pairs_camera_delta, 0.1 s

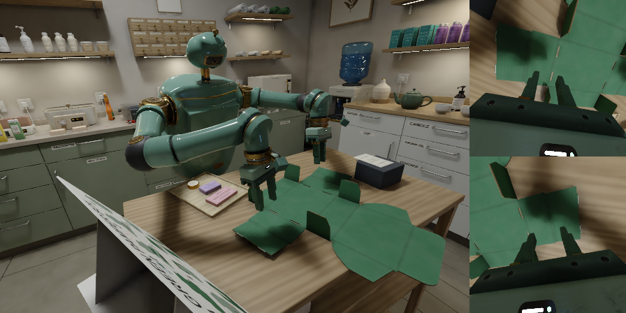R 85 121 598, 19 92 34, -71 37 -60, 48. L 314 11 811, 9 98 17, -71 18 -68, 34. Camera 444, -5 -92 -38

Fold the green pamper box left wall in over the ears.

R: position x=+21 y=-12 z=+12 rotation rx=+0.0 ry=-1.4 rz=+2.1 grip=-7 | L: position x=+0 y=+13 z=-41 rotation rx=+0.4 ry=+0.8 rz=-2.0
